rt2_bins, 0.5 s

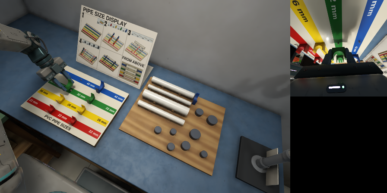R 480 319 874, 0 -52 -85, 100 1 -1, 41. Base. Camera 209 -159 1493, 53 17 -83, 43 -90 9

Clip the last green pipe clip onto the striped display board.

0 128 128 124 127 128 128 255 128 128 128
